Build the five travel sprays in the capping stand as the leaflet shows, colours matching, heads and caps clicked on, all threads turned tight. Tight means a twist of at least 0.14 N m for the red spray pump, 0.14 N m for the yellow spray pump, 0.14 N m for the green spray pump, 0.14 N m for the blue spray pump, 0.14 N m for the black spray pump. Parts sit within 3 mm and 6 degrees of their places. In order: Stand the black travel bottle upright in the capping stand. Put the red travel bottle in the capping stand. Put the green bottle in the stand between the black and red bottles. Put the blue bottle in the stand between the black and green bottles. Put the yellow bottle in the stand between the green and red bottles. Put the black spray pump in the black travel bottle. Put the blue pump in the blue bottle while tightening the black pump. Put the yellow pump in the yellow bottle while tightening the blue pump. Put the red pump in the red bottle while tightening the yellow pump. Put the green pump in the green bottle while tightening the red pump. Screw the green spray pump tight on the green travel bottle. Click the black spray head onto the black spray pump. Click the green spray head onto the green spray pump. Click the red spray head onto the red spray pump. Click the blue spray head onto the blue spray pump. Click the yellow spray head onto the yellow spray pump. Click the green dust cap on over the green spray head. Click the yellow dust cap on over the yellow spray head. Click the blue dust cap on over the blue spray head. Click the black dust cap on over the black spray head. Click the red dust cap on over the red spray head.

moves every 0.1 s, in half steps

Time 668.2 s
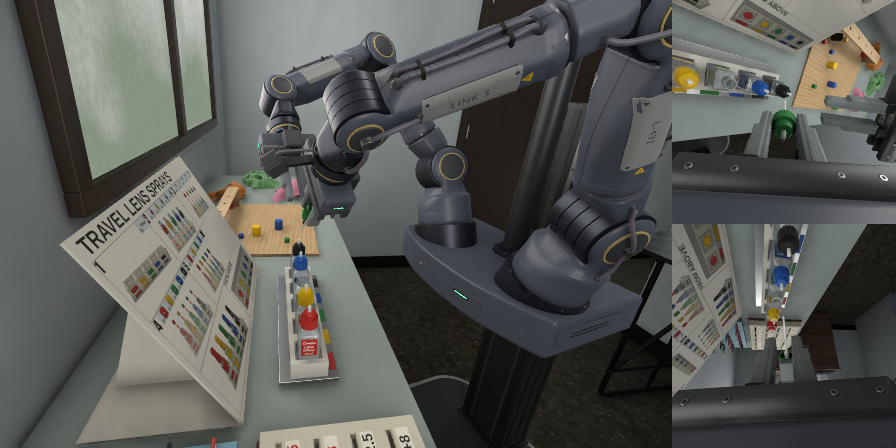C522 R482550404525576439592501538016e522479489 L490551385475576560468435569026e577475348

R443508636540500515500 L500500498497470474500
R444512634540498515500 L500500498496466470500e490492534
R460514626536492516511 L502498498495458464500
R487520602526480511500 L500498498495446458500
R511528601519466510500 L499500496492434455500
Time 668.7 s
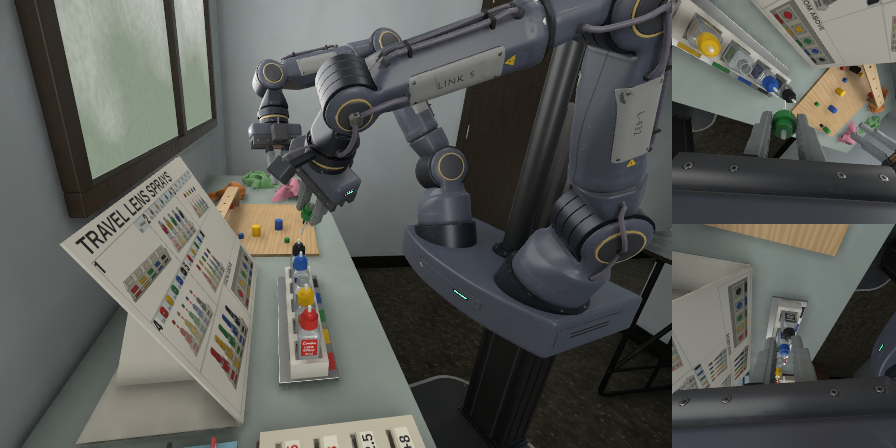C522 R470553436517593466590500544016e527477492 L489551384479585549430452553026e575473357

R521538616518450512500 L499502496492426453500
R525544636520442514500e527496535 L499500496490420455500
R524546640520440516500 L499500496489418457500
R522546642519440520500 L499500494489416461500
R522544638515440520500 L499502494488414465500
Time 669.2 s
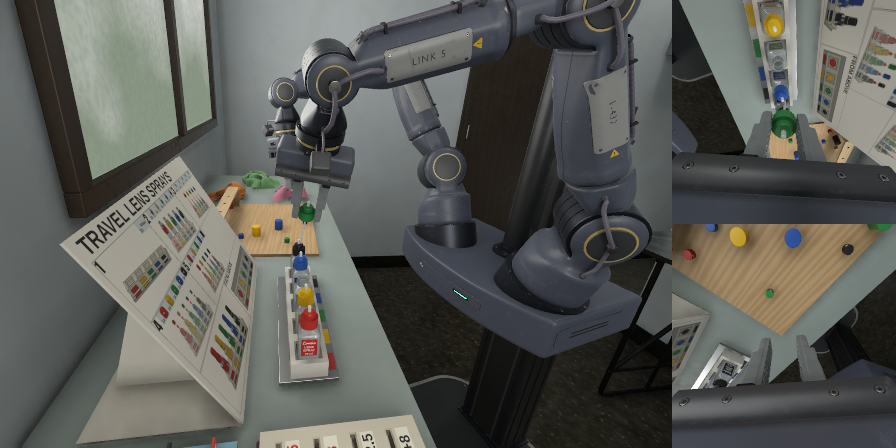C522 R475564470514598489558500581027e535475500 L488551383488595530401490492026e571473370

R521544632513442521500 L501502494486412468500
R517546617510450519500 L501502496482412472500
R514550593508460517500 L501504494481410476500
R510554561503472512500 L499504494481412480500
R506552530501484506500 L499512494484422486500
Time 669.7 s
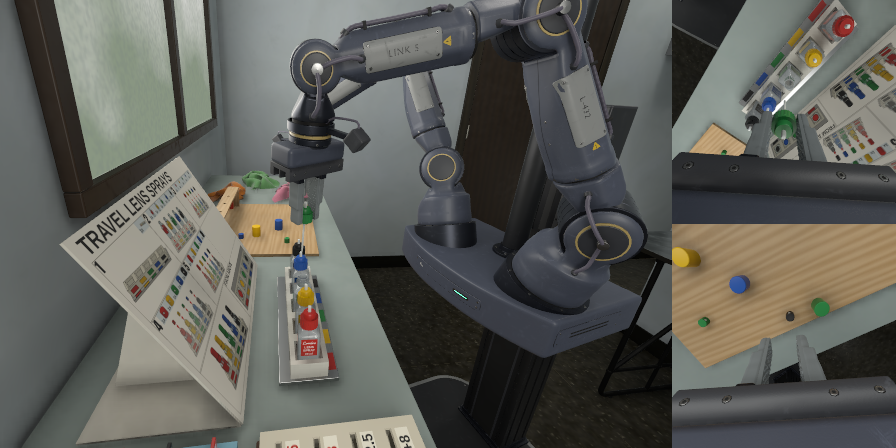C522 R479577497501600500521500598027e542473504 L488552382496600508436504423026e566475385

R504548514 L499522494485434490500
R503534506502498502500 L501530496489456495500
L504536498494480499500
L504530498
L504514499
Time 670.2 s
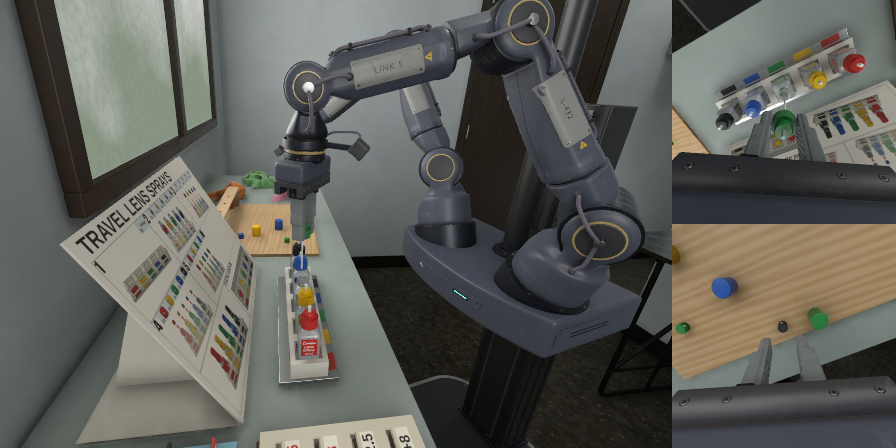C522 R479585499500600501518499598027e539475505 L487560381500600499465499406026e562478392

hold
L502498500502500500500
L502498500
hold
L504512498
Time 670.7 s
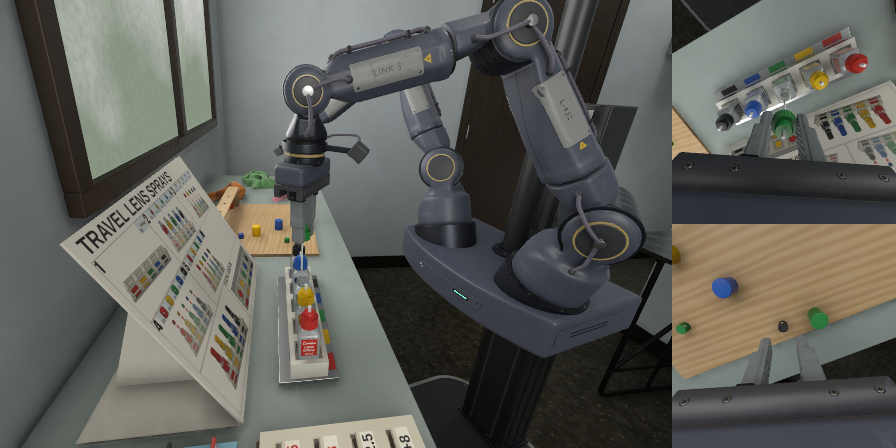C522 R479585499500600501518499598027e539475505 L487560381500600500465500406026e562478392

L505534495
L505556495
L504570498
L502566500
L502552500
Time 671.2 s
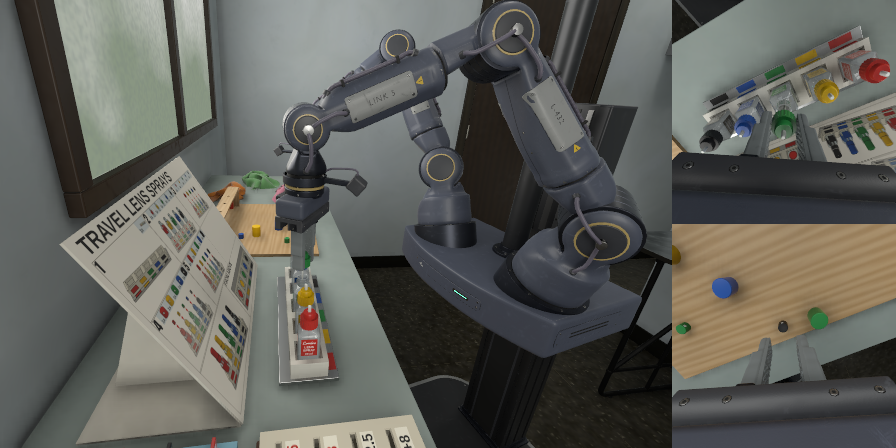C522 R479585499500600501518499598027e539475505 L488575381501600500465500406026e557482393

L502534500
L504528498
L504520498
hold
hold
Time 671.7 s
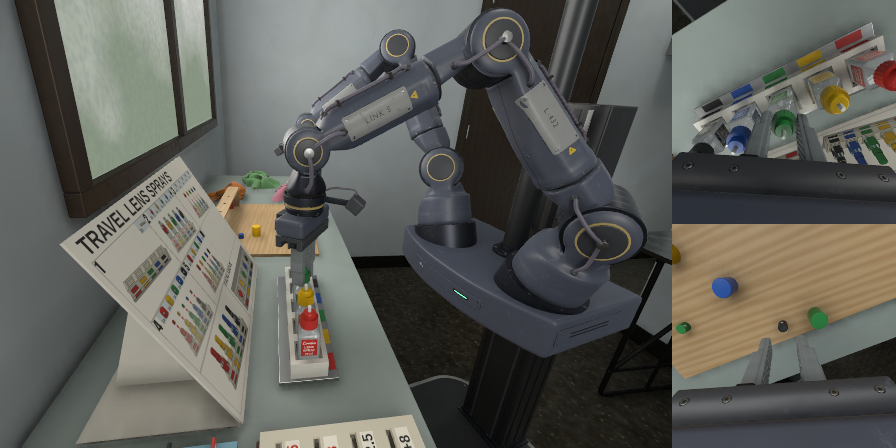C522 R479585499500600501518499598027e539475505 L488581381500600500465500406026e555484393

R502500498
hold
L502502500500520500500
L502502498500558500500
L502502498500592500500
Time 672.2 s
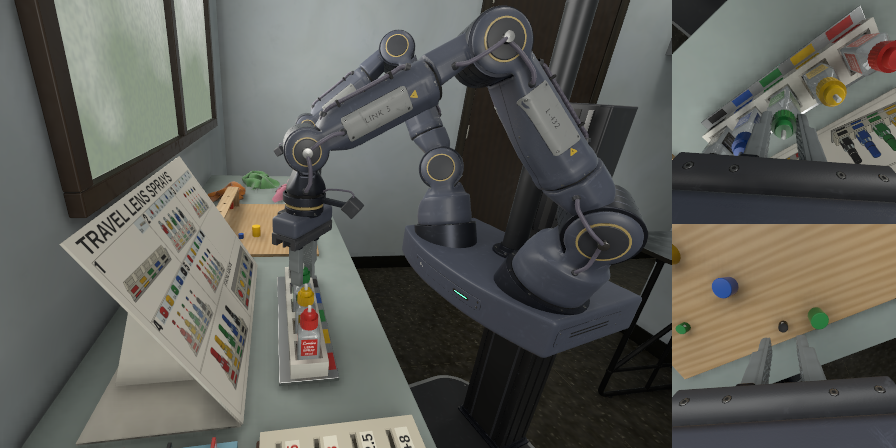C522 R479585499500600501518499598027e539475505 L488581381501600500442501419026e555483391

L502502498500614502500
L502502500500620502500
L502502500500624502500
L502502500500624502500
L502502500500622502500
